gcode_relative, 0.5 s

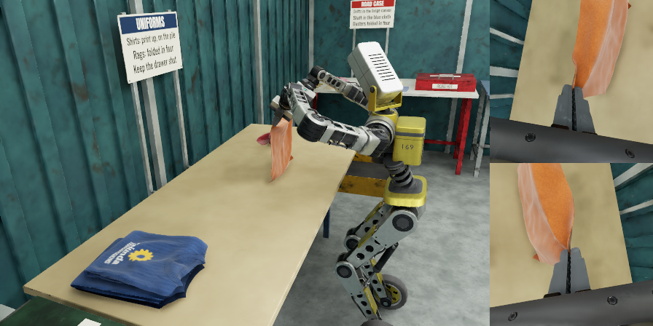R 492 -154 1129, 52 35 -78, 83 1 56, 2. L 490 115 1127, 53 -34 -78, -83 -1 -56, 2. Base. Camera -102 1711 1620, 40 -84 -37, -91 -41 -5

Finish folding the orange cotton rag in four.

T1 G91 G1 X-26.7 Y-1.2 Z-38.8 A-0.3 B6.6 C-0.2 S2.4
T2 G91 G1 X-26.6 Y-0.1 Z-39.2 A0.2 B6.3 C-0.2 S0.2
